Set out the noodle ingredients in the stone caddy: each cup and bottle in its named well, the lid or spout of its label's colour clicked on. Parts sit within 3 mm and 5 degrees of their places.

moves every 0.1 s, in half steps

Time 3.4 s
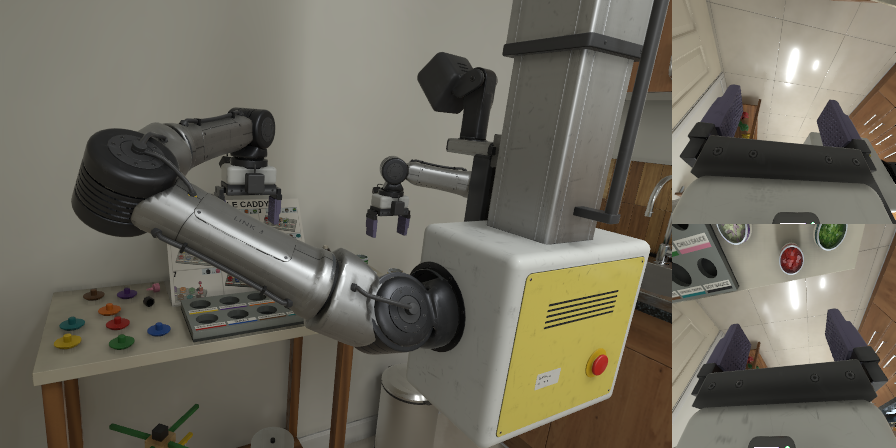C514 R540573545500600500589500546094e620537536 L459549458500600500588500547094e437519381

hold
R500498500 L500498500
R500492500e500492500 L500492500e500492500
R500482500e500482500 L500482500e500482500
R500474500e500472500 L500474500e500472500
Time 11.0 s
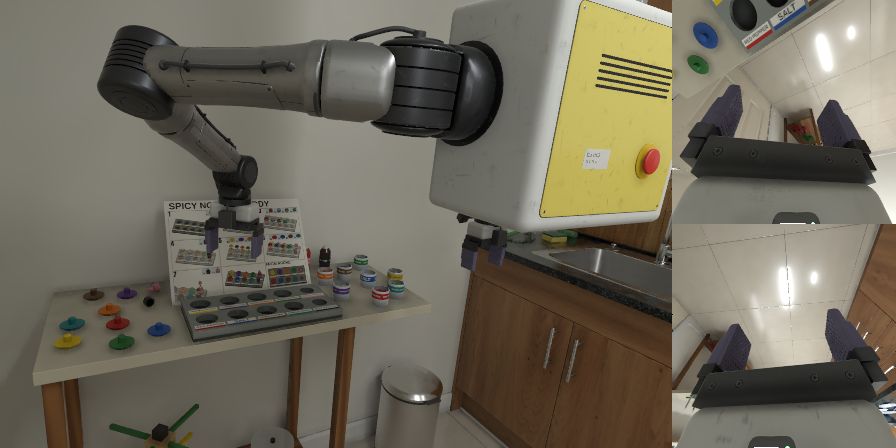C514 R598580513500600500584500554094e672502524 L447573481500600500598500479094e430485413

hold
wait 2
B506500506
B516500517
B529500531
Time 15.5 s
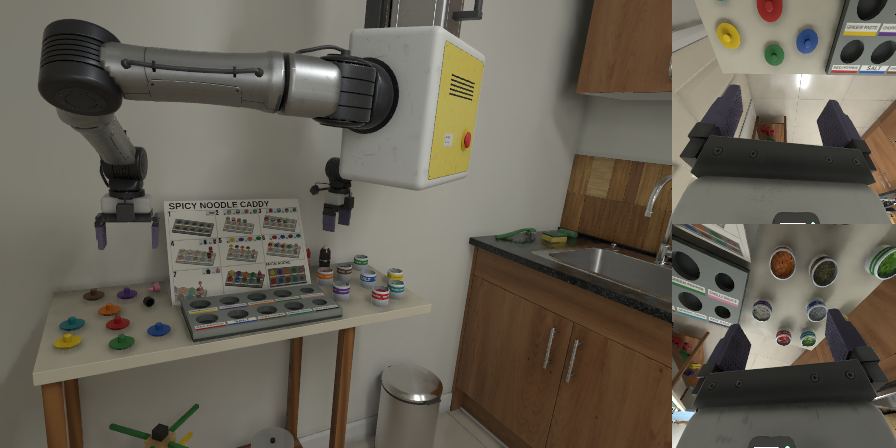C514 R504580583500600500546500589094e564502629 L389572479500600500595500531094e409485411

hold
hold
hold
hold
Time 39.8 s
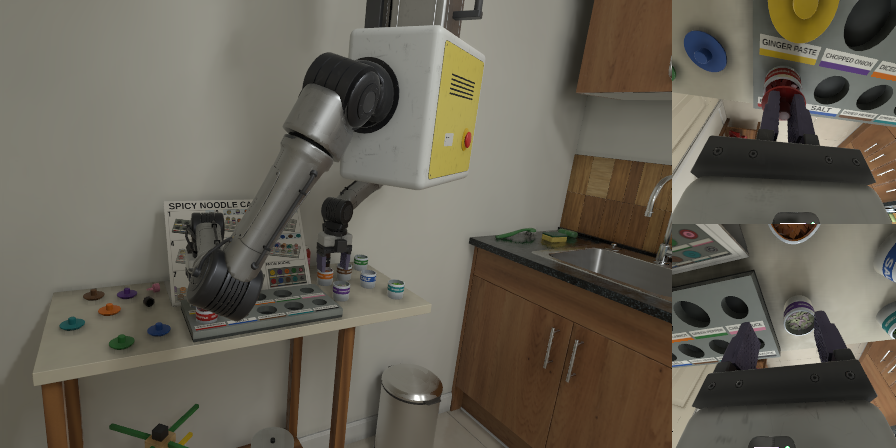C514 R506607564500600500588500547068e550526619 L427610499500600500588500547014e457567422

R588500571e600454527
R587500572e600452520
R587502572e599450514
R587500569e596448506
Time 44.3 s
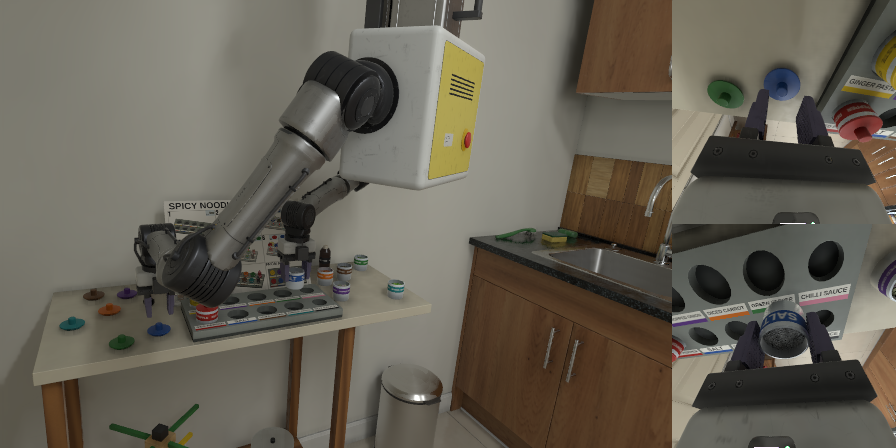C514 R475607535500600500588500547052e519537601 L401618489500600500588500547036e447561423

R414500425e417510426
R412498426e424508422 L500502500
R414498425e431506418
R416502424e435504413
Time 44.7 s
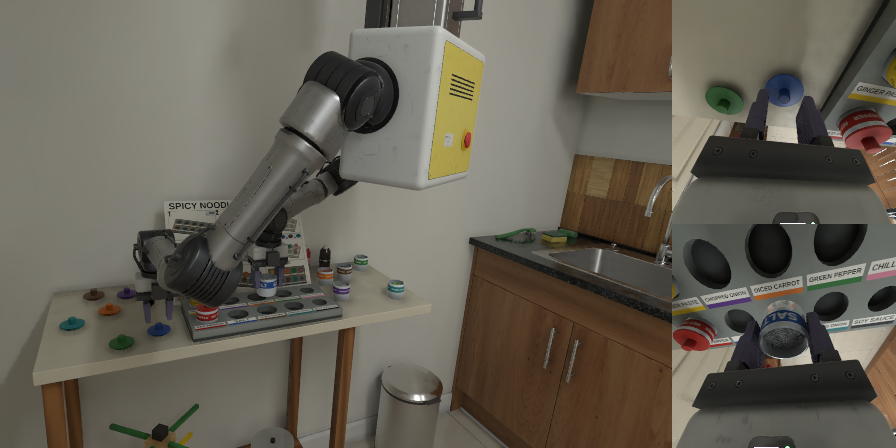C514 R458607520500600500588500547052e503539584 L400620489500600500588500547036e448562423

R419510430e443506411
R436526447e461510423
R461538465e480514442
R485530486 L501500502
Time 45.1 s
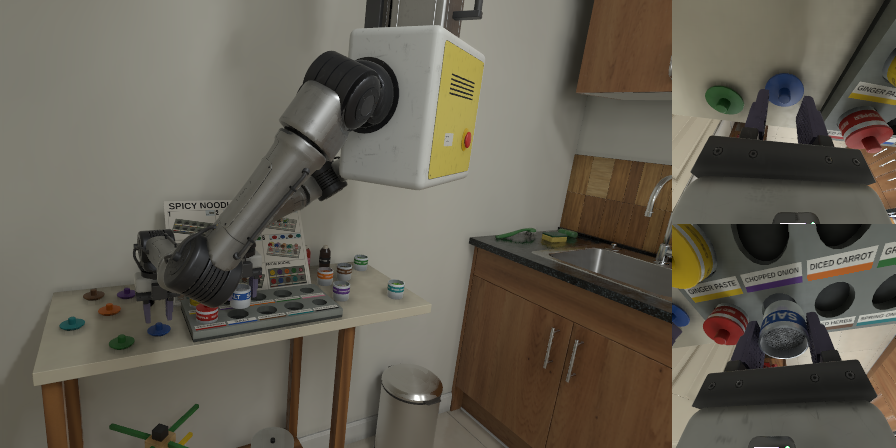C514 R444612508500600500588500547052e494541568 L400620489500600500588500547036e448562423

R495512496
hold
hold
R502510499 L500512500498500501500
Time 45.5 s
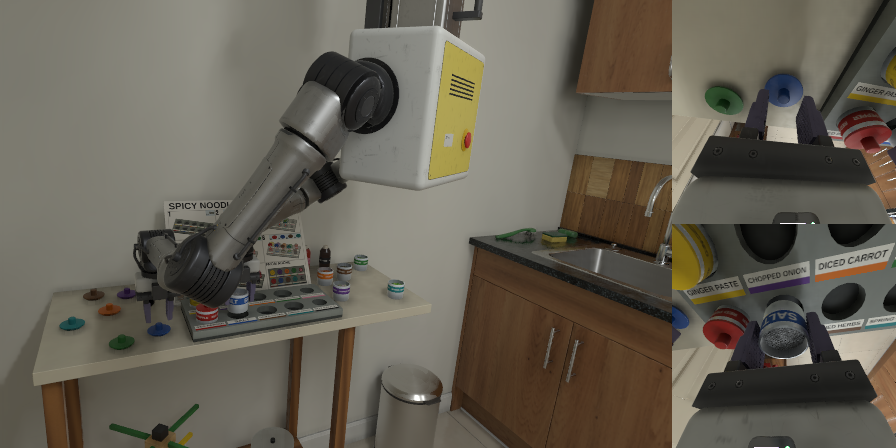C514 R444613507500600500588500547052e494542567 L400620489500600500588500547036e448562423

R502522499 L502524499
R502532499 L502530499
R500532500 L499528498500500500472
R500526500 L499520498
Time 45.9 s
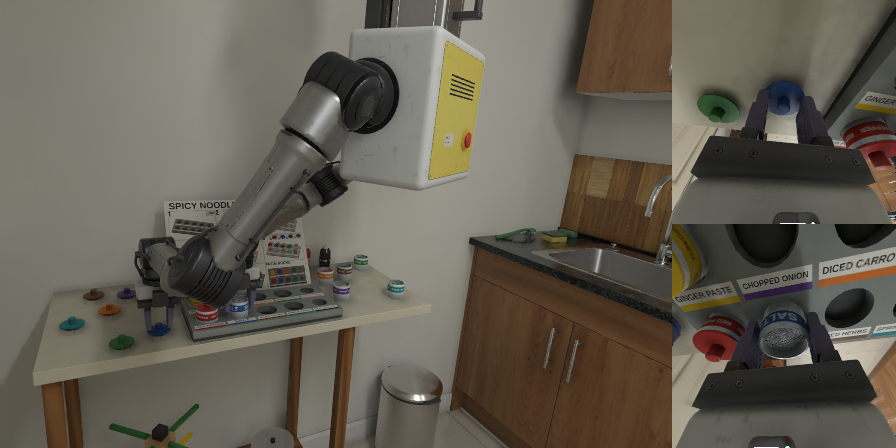C514 R444618507500600500588500547052e495544564 L401625489500600500588501547036e448562425

R501516502500500500510 L498512501
R500508500
hold
hold
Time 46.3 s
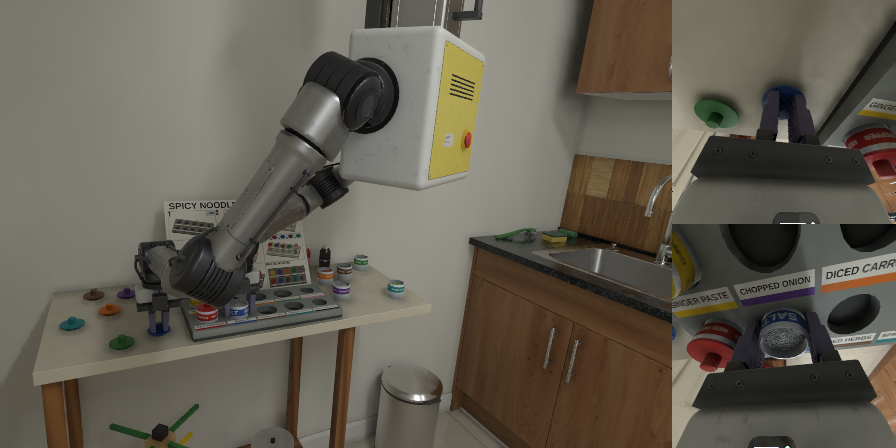C514 R444621507500600500588500547052e495545564 L400627489500600500588501547015e449563425

hold
hold
hold
hold
R505468504500500500506 L504466500
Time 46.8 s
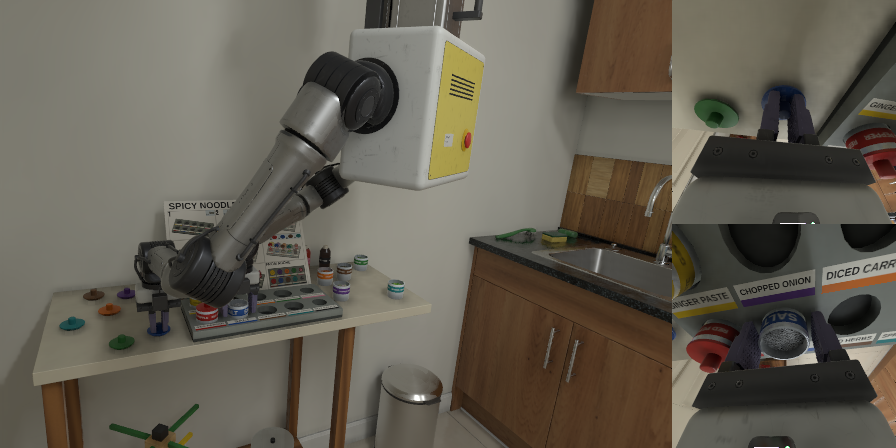C514 R444621507500600500588500547066e495545563 L401627489500600500588501547014e449563425

R515436510e498474543 L511432503
R535420528e507466570 L526408513
R556428544 L545408522
R580450560 L575426532
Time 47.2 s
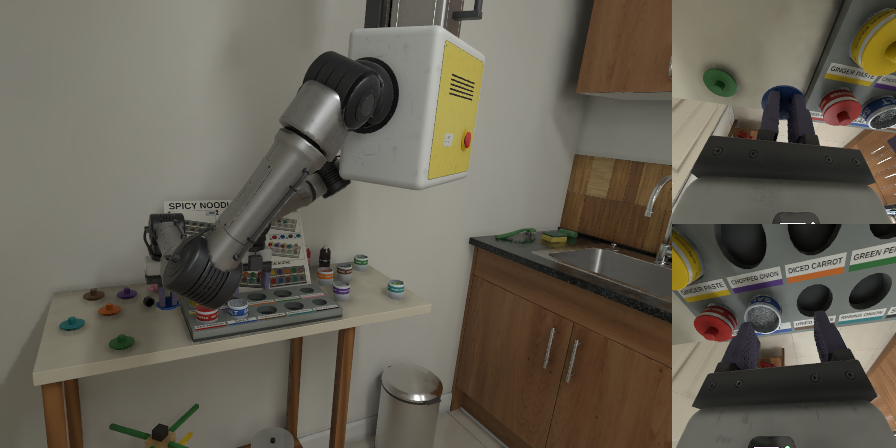C514 R452606514499600500588500547068e497540576 L407608492499600500588501547014e448561421

R590472565 L595450539
R595488570e567490586 L609474543
R596496569e571488581 L611490546
R595500570e575488576 L612502548501502497500
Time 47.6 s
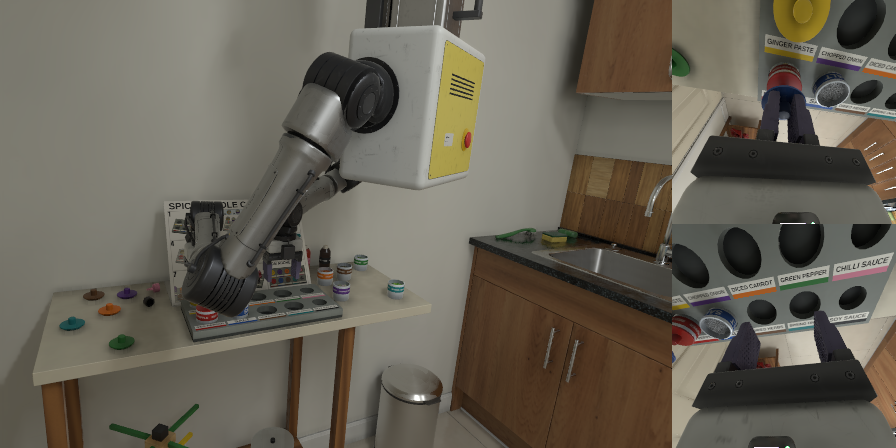C514 R471603528499600500588500547068e510537594 L429603501499600500588501547014e454566423

R596502569e582488572 L605510545
R595502570e586484567 L583526534
R594500568e591478563 L554540521
R592500569e595474558 L527532510
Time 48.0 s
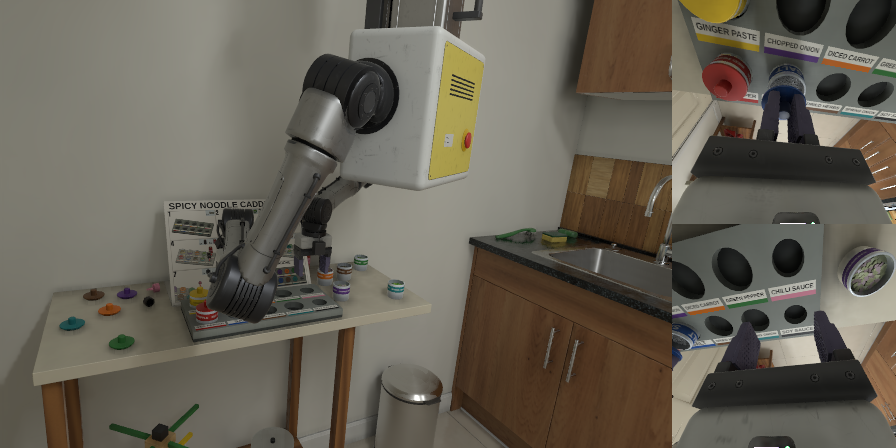C514 R491603542500600500588500547068e528534608 L444609507500600500589500546014e463571428

R594502568e599472553
R591514567e600474543
R585526561e594478533
R564544546e569492515
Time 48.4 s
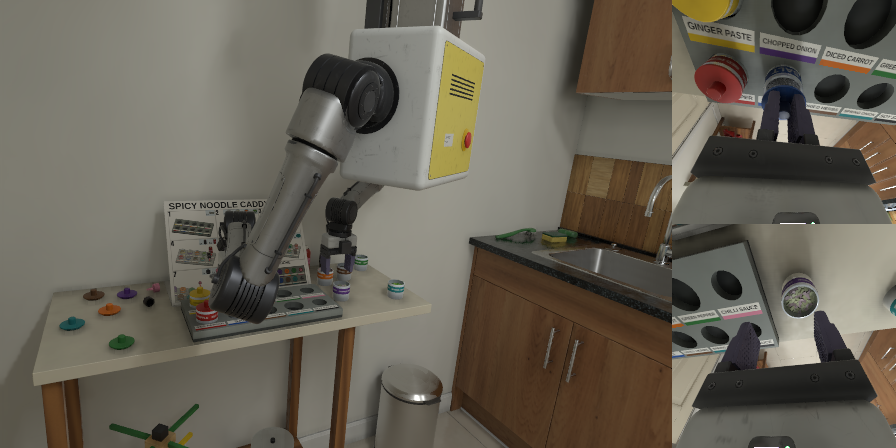C514 R507606554500600500588500547068e548529618 L444610507500600500589500546014e464571428

R537554527e538506501
R513538511
R502516503
hold
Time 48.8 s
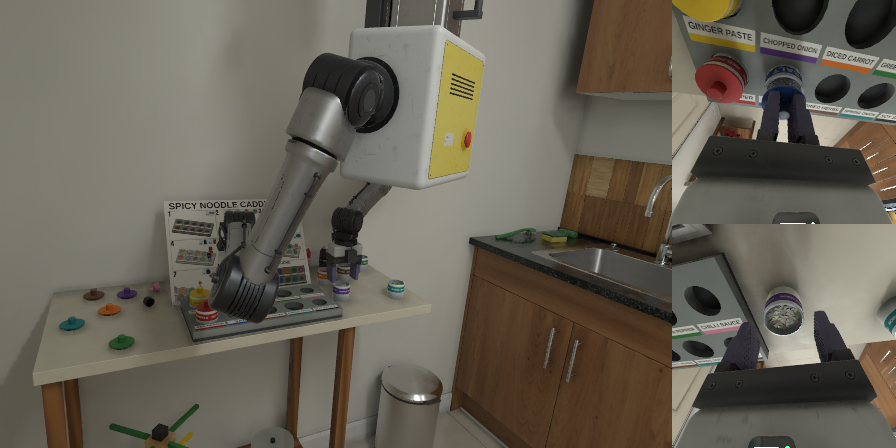C514 R512614558500600500588500547068e553530618 L444610507500600500589500546014e464571428

R500500500
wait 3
R498500497 L500500496500498500500 B501500498
R496500493500498500500 L501500490 B501500495
R493500492 L500500484500496500500 B502499492
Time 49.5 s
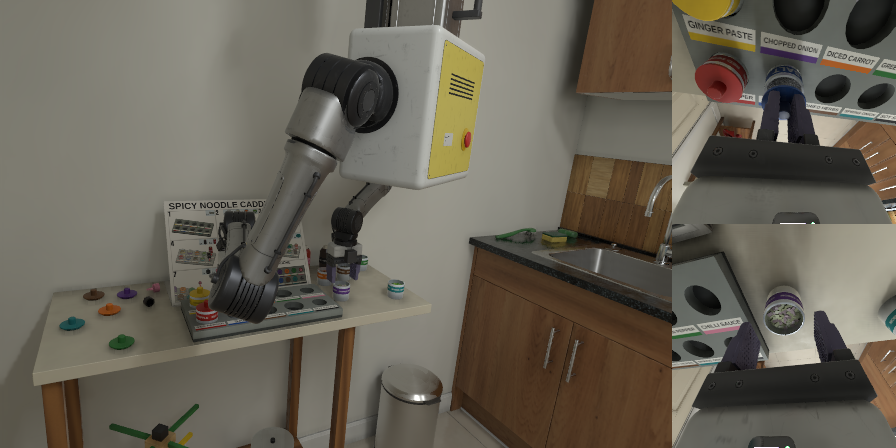C514 R512614558500600500588500547068e553530618 L444610507500600500589500546014e463571428

R495500491500496500500 L500500481500496500500 B503498490
R491500489500494500500 L500500477500496500500 B504497488
R489500486500494500500 L498500473500494500500 B505497486
R489500483500494500500 L500500467500492500500 B506497484
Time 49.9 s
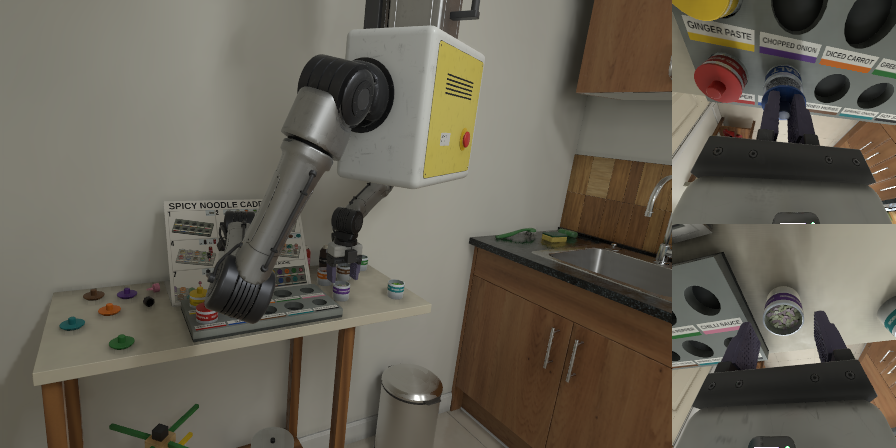C514 R512614558500600500588500547068e554531618 L444610507500600500589500546014e462571428

R488500482500494500500 L501500464500492500500 B506497482
R487500480500492500500 L501500461500492500500 B506497481
R485500479500492500500 L501500458500492500500 B507497479
R486500476500490500500 L501500456498492501500 B507496478
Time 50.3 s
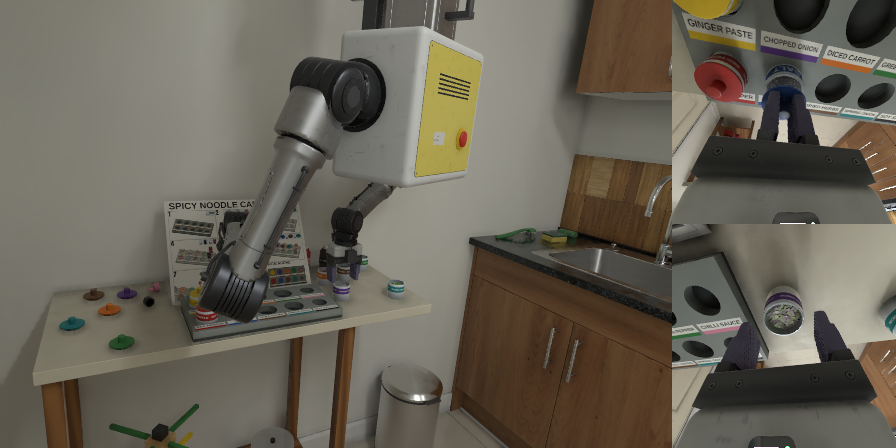C514 R512614558500600500589500547068e556534618 L444610507500600500588500547014e459570427

R485498476500490500500 L503500456500492500500 B508496476
R488500477500490500500e467508492 L504500455500490500500 B508497476
R482500474500490500500 L500500452500490500500e503488452 B509497475
R483500475500490500500 L501500450499490498500 B509496475
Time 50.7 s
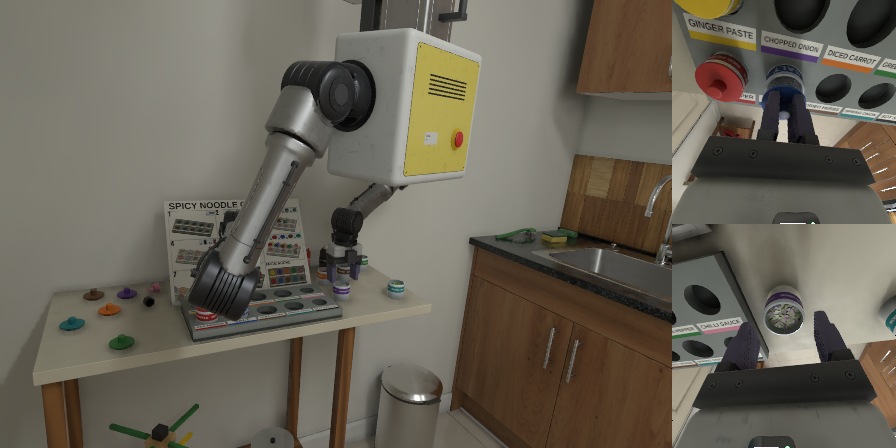C514 R512614558500600500588500547068e557535618 L444610507500600500588500547014e454568426

R486498477500490500500 L506500454499490498500 B509496475
R487500476500490500500 L506500455500490500500 B509497475
R486500475500490500500 L504500453500490500500 B508497476
R485500475500492500500 L500500453500490500500 B508497477
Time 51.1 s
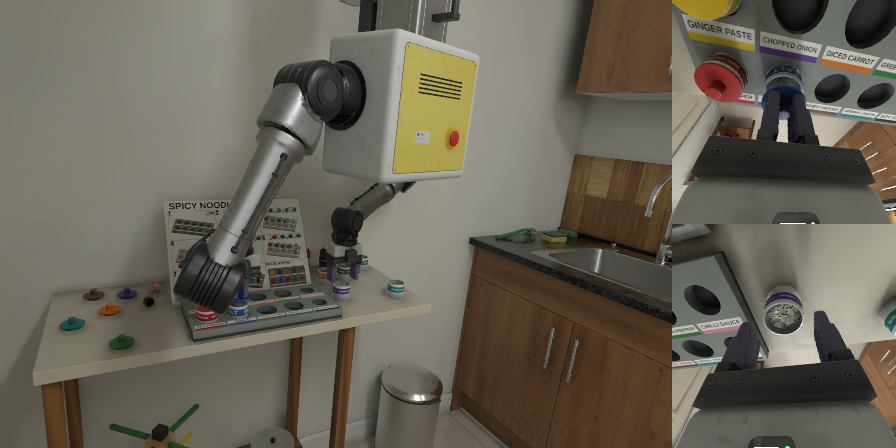C514 R512613558500600500588500547068e559538617 L444610507500600500589500547014e449565426

R492500480500492500500 L506502458500492500500 B508498478
R489500480500492500500 L504500462500492500500 B508498479
R488500480500492500500 L502500463500492500500 B507498480
R491500483500492500500 L503500467500492500500 B506498482
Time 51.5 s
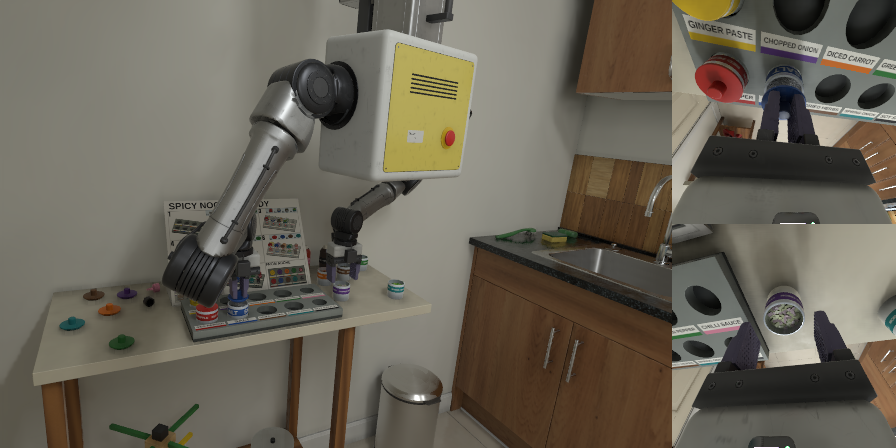C514 R512613558500600500589500546068e561539617 L444610507500600500588500547014e445562426

R492500485500494500500 L504500469500494500500 B506499483
R494500486500494500500 L503500473500496500500 B505499486
R494500489 L500500479500496500500 B504499488
R497500492500496500500 L503500484500496500500 B503499491
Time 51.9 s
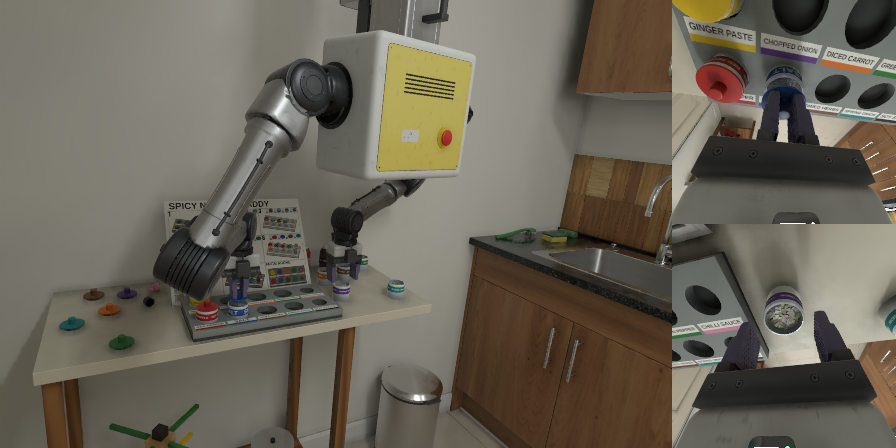C514 R512613558500600500588500547068e562541616 L444610507500600500589500546014e442560426

R498502493 L503500487 B503500493
R497500495500498500500 L500500490500498500500 B502500495
hold
hold
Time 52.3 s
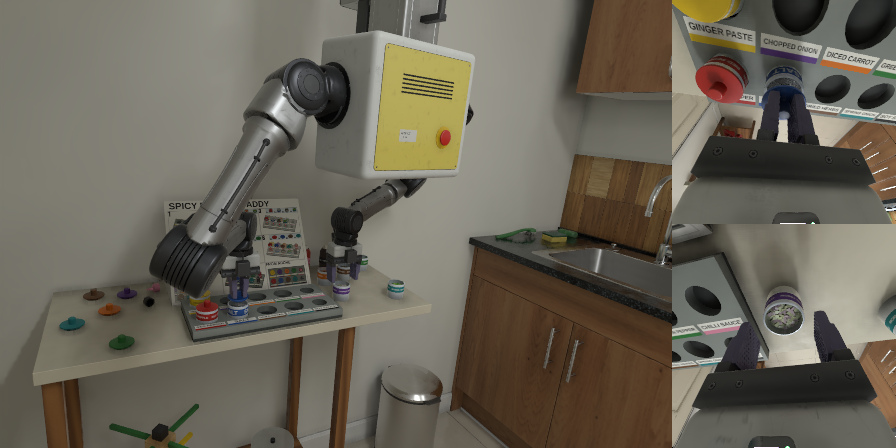C514 R512613558500600500589500546068e563541616 L444610507500600500589500546014e441559426

hold
hold
hold
hold
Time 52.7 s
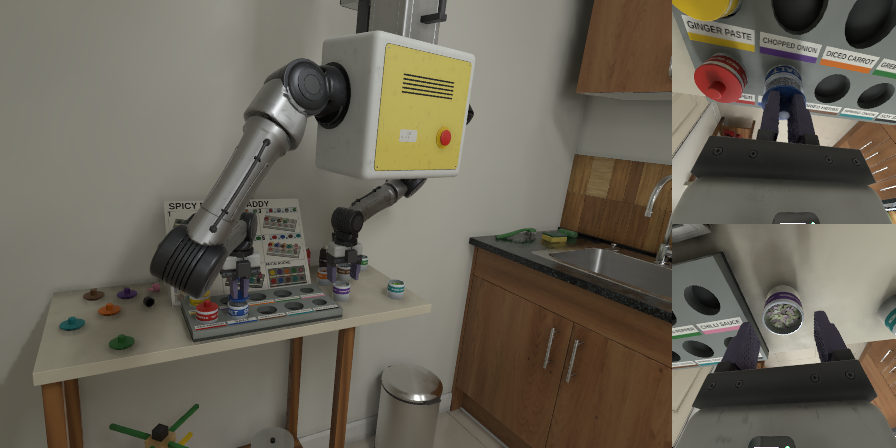C514 R512613558500600500589500546068e563541616 L444610507500600500589500546014e441559426

R499516502 L499510502
R497532503 L496518502
R499542502 L499524502
R499538502499498502481 L500526500
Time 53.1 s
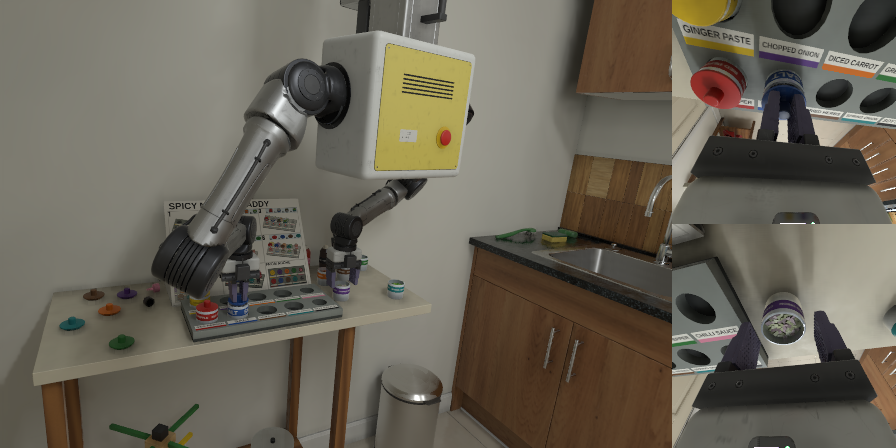C514 R512618558500600500589500546068e563543614 L444612508500600500589500546014e441559426

R500528500 L500526500
R500516500500500500500 L500524500
L500524500
R502502501
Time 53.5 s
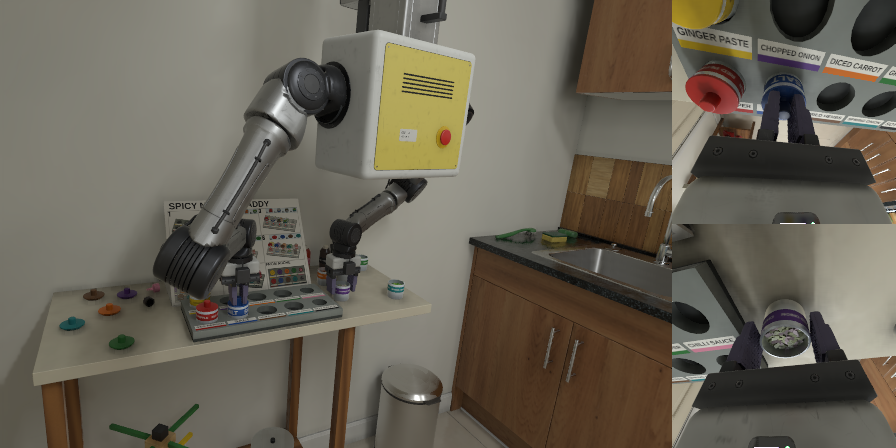C514 R511623558500600500588500547055e563545613 L444614508501600500589500546014e442560427

L500512500
L500500500
L500494500
R502500501500500500496 L500488500
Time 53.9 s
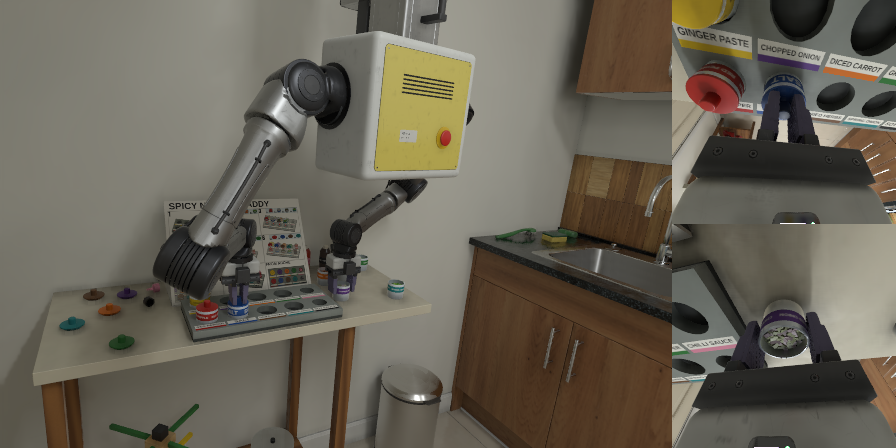C514 R512623558500600500588500547051e563545613 L444614508500600500589500546014e442560426

hold
L500494500
hold
hold
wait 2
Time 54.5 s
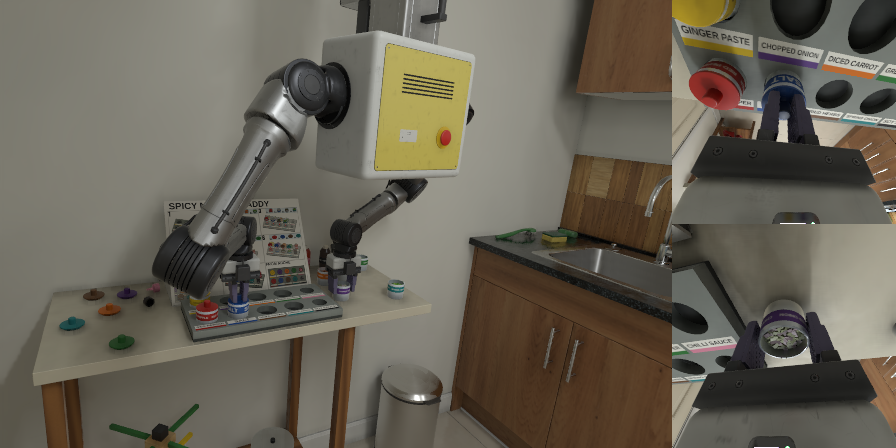C514 R512623558500600500588500547051e563545613 L444613508500600500589500546014e441559426

L500506500
R497496500 L500512500500500500522
R491472498e488488508 L500512500
R479448494e477482512
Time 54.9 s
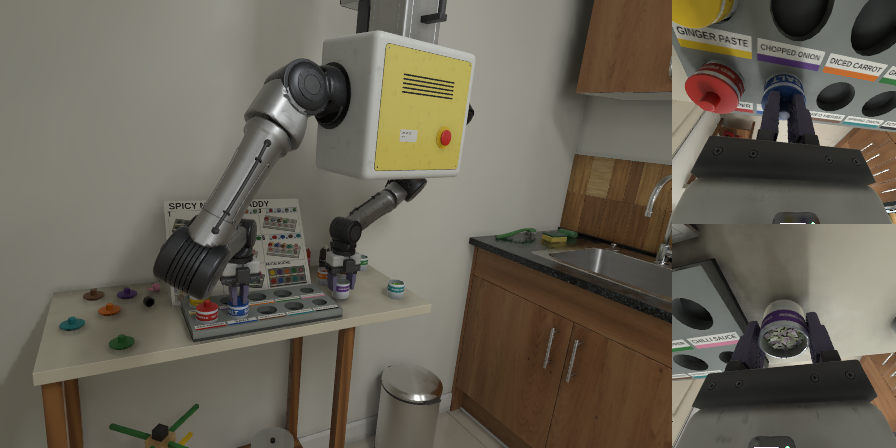C514 R511619558500600500588500547051e563544614 L444614508500600500589500546014e442560426

R453440482e452486505
R426450471e429498489
R405468461e411506474
R399486459e408510464 L495498496
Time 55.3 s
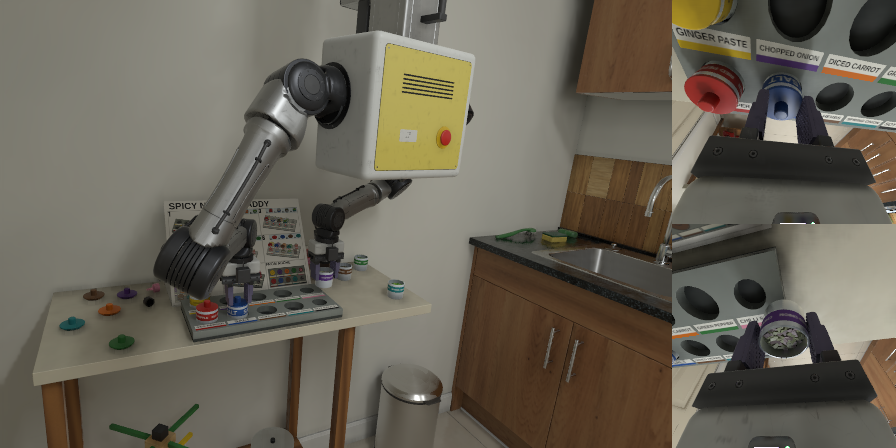C514 R495611552500600500588500547051e550543612 L444614508500600500589500546036e442560427

R399496459e409510457 L486474499
R398498461 L471450504
R398498461 L439448512
R399498462 L411464515
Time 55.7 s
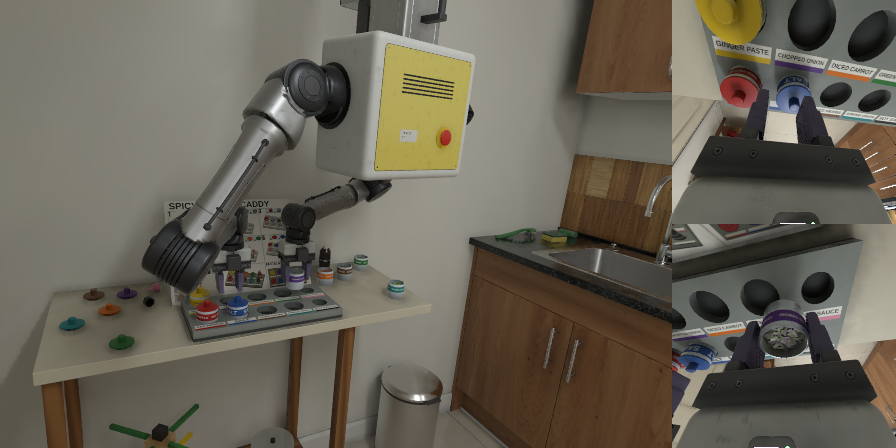C514 R475610543500600500588500547051e532545602 L436606509500600500589500546036e437557427

R401500460e419498441 L394482517
R398500461e420492437 L390492518
R399498462e423492432 L390498518
R401498460e429492426 L390498518
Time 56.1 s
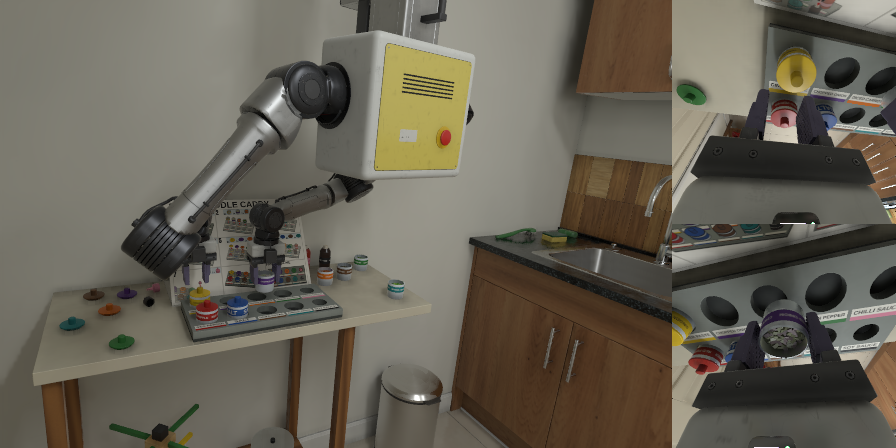C514 R456610536500600500588500547051e516544589 L416604512501600500589500546036e427553431

R401500460e429488419 L391500517
R402502462e433484414 L391498520500500503500
R422510470 L392500525
R446520477 L394500529
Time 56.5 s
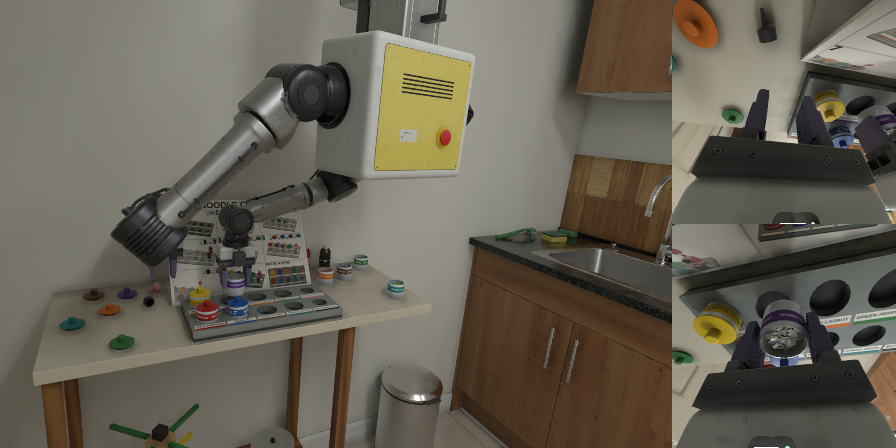C514 R436612528500600500588500547051e502541572 L390604517500600500589500546036e419551439

R474518491 L399500539
L401500546
L405502559
R502500501 L413510566
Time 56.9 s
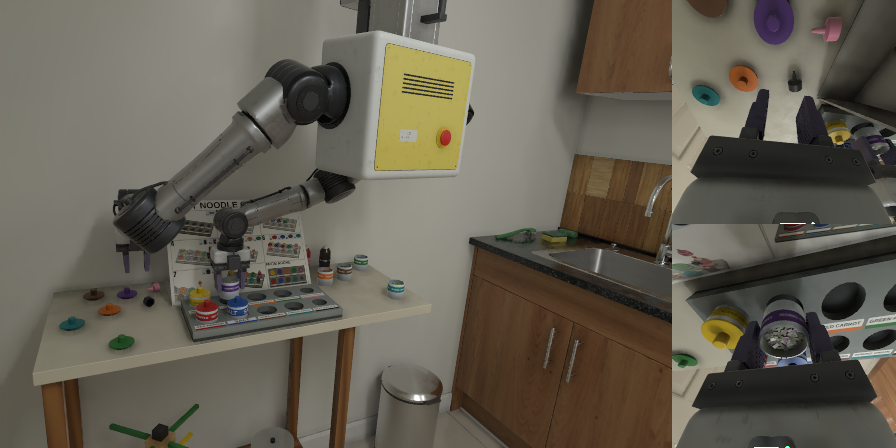C514 R434613527500600500588500547051e500541567 L370605526500600500589500546036e412550454

L427534562
L440560552
L463572532
L486566517
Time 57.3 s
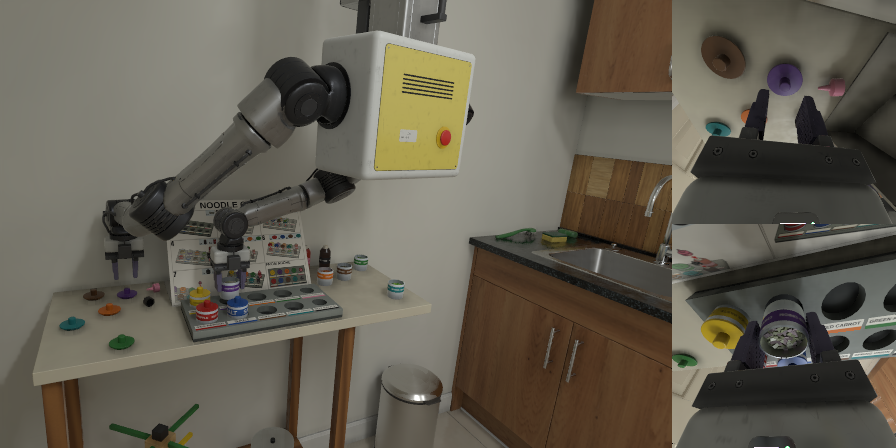C514 R434613527500600500588500547051e500542567 L359616535500600500589500546036e410549474

L497544503500498503500
hold
hold
L500500500500500500500
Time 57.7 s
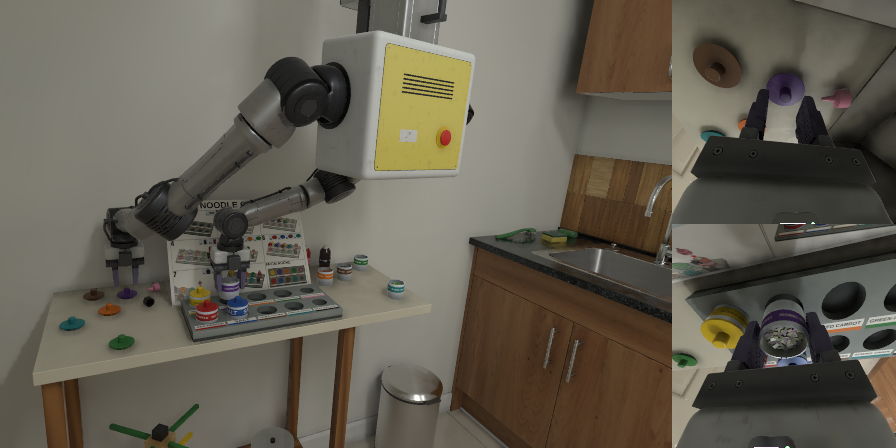C514 R434613527500600500588500547051e500542567 L359620535499600500588501547036e411550477

hold
L502502501
R500510500 L502512501
R500518500 L502524501498502499500
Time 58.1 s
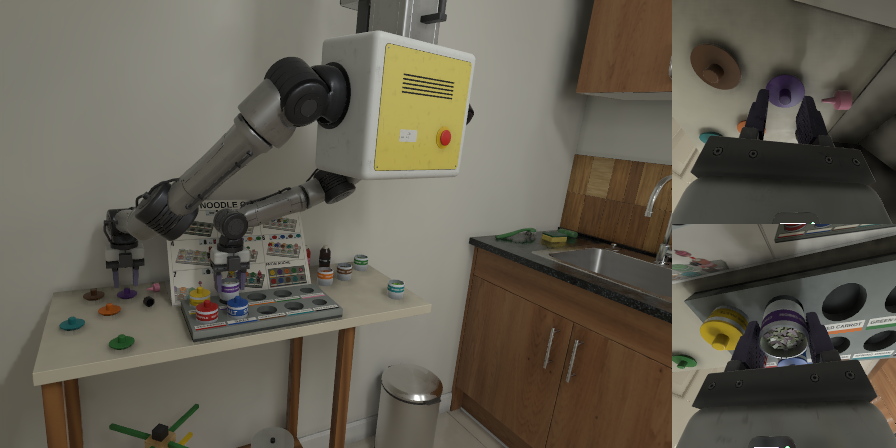C514 R434614527500600500588500547051e501542566 L359621536499600500588501547036e411550478

R501520498 L503532503
R500510500 L502530501
L500520500
hold
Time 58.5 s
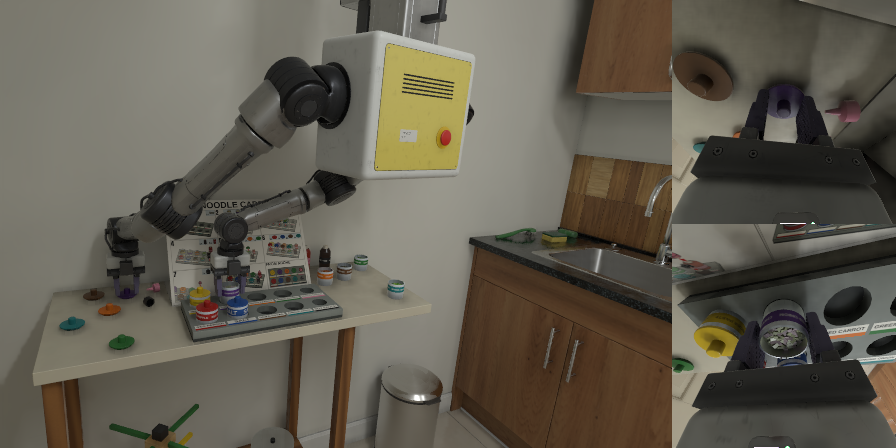C514 R434617527500600500588500547051e501543565 L359626536500600499589500546036e412551482

hold
hold
L500498500
R500498500e498504506 Le498510490
Re496512512 Le497520485
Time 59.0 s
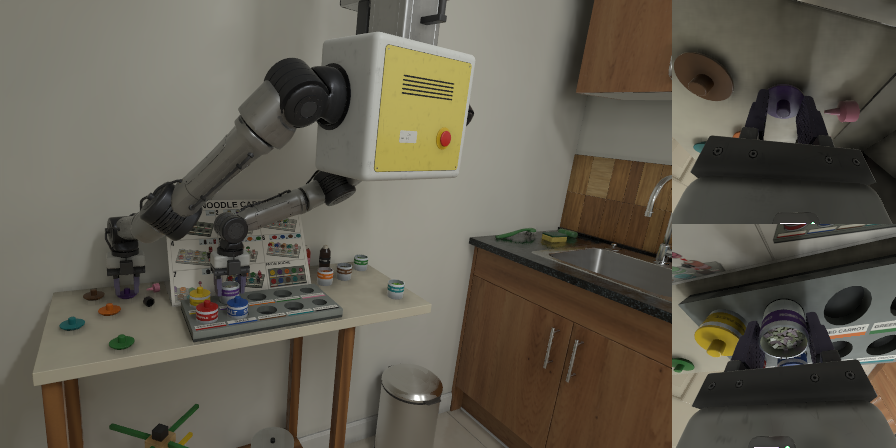C514 R434617527500600500588500547051e501543565 L359626536500600499589500546036e412551481

Re497518516 Le495528481
R500500500e497518513 Le495524483
Re498514509 L498502499
hold
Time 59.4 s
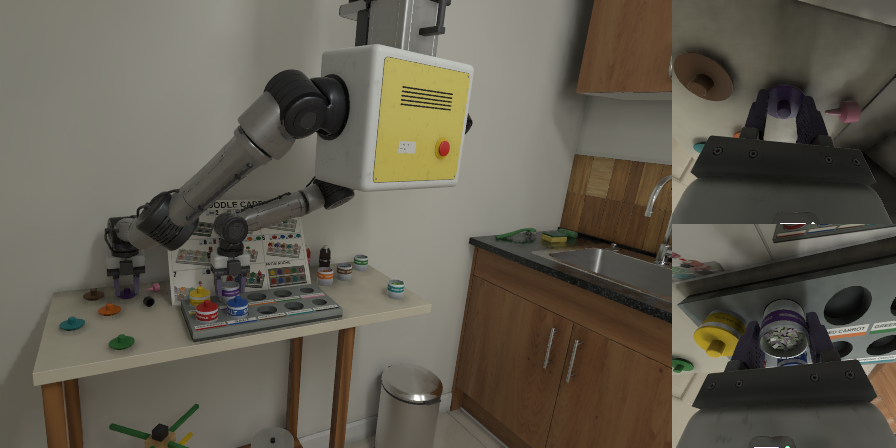C514 R434617527500600500588500547051e500546568 L359626536500600499589500546036e412556478

L500500500
hold
hold
R500502500
R500512500 L502502501503500500500
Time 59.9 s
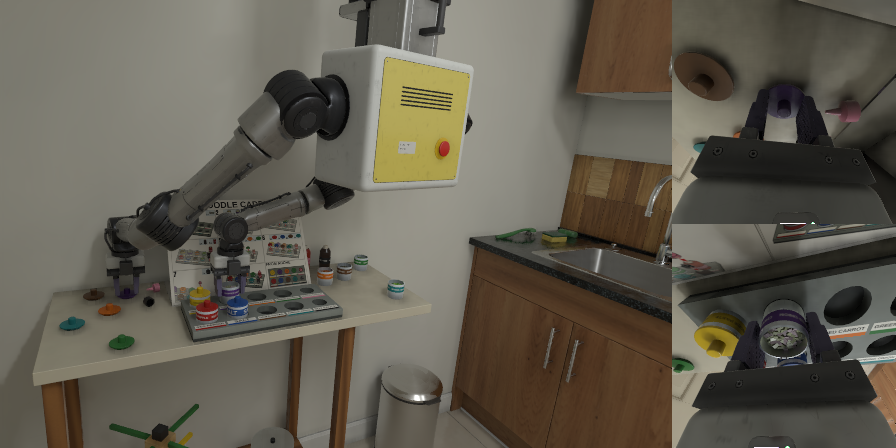C514 R434617527500600500588500547051e500547568 L359626536500600499589500546036e411556478

R500522500501500498500 L500502500503498500500
R501522498 L501504498
R500516500
hold
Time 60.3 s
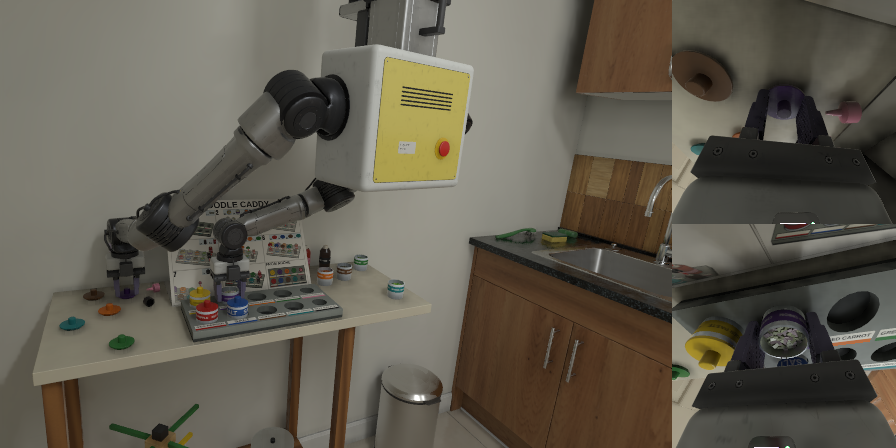C514 R434621527501600501588499547051e500548565 L359627535500600500588500547036e412556478

hold
R500502500
R500502500500500500511 L499502502500500500472
hold
L500502500
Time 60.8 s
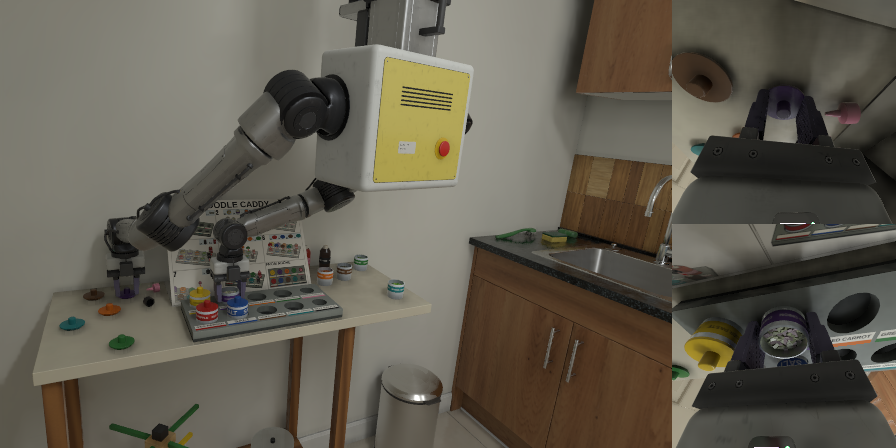C514 R434621527500600500588499547054e500548565 L359627536500600500588500547036e412556478

hold
hold
hold
hold
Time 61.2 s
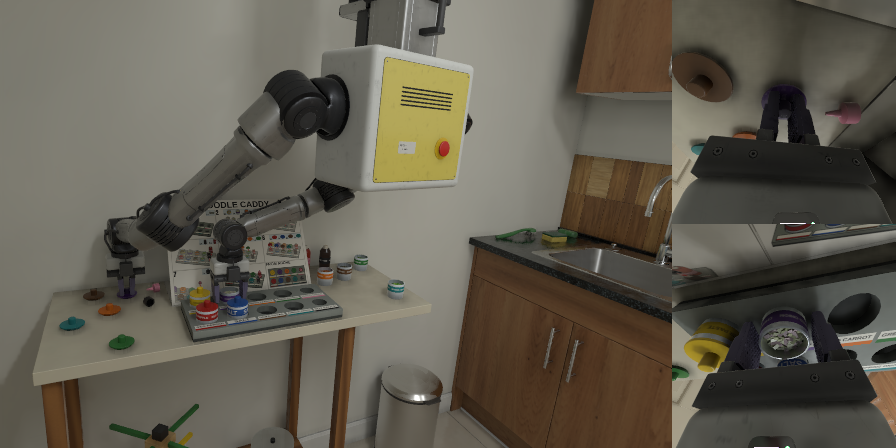C514 R434621527500600500588499547062e500548565 L359627536500600500588500547015e412556478

hold
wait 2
R502470501 L504468498
R508442506500500500506 L507434495
R528432526 L513406487
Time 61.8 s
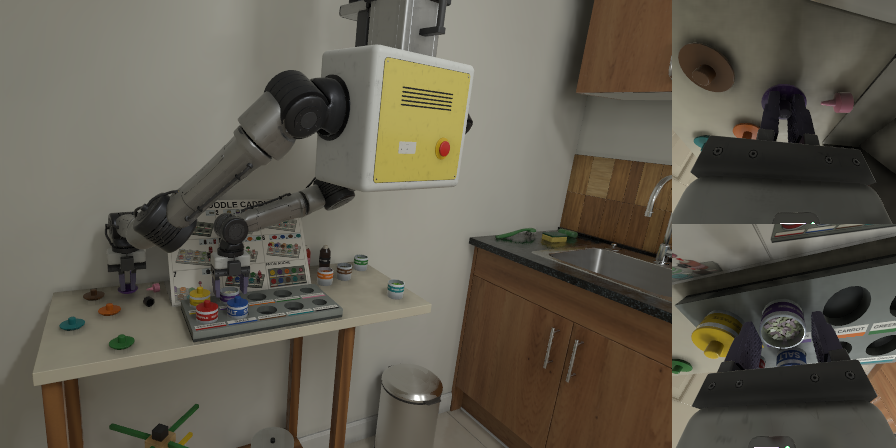C514 R434615527500600500588500547062e501546569 L360621535500600501588500547014e411556474

R554444544e535486593 L526404475
R579466562e553494603 L551422456
R588488566e567500596 L574450441
R589500568e576504588 L592476438
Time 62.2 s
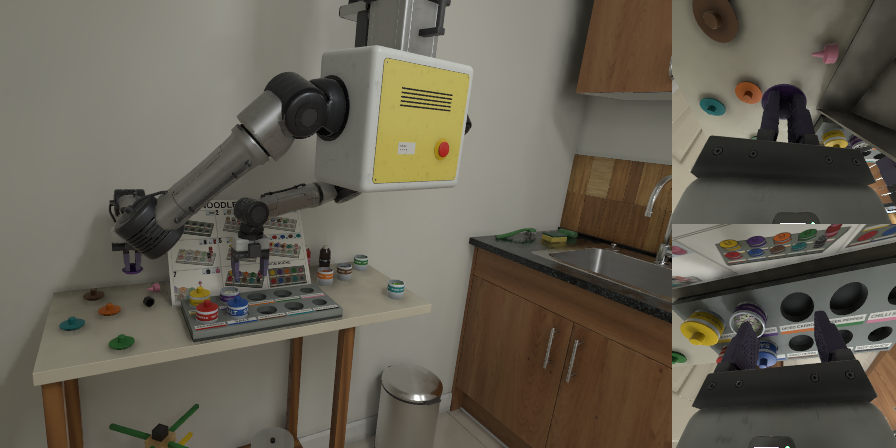C514 R448607538500600500588500547068e510545588 L369605528499600501588500547014e411555457

R591502569e578500582 L604492448
R590502570e580496576 L611500469
R588502569e584492571 L615500485
R588502569e586490565 L617502499
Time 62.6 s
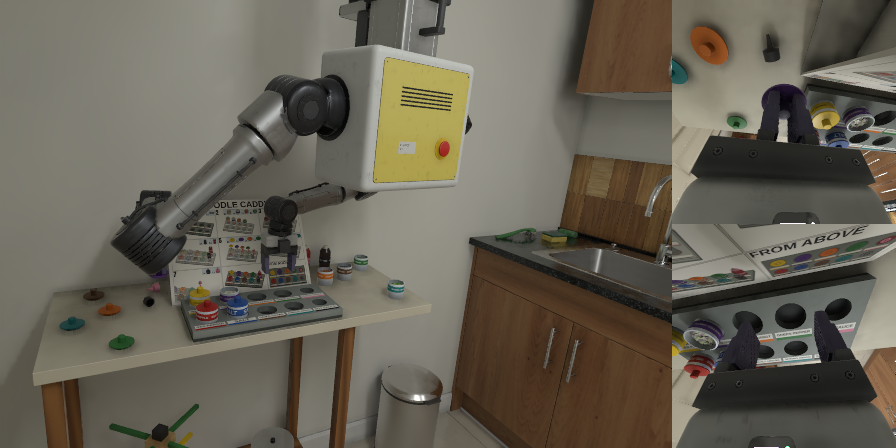C514 R466607552500600500588500547068e527544604 L391603520500600501588500547014e417557443

R588502569e590488560 L619502509
R588500569e591484556 L617500518
R587500568e595480551 L616500519
R585500569e596476547 L614504518
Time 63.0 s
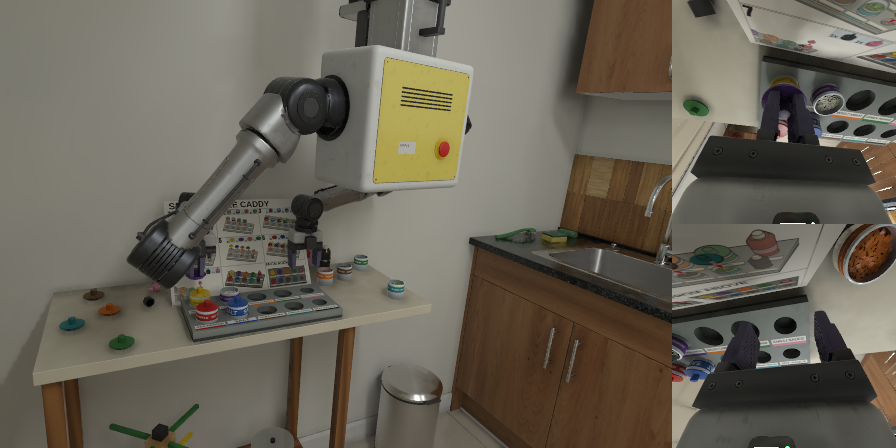C514 R482607565500600500588500547068e545541616 L412603523500600501588500547014e425563442

R584500571e596472540 L609510519
R571502578500500500500e590468535 L585526515
R552506579e574468527 L556538510
R523526557 L525530505
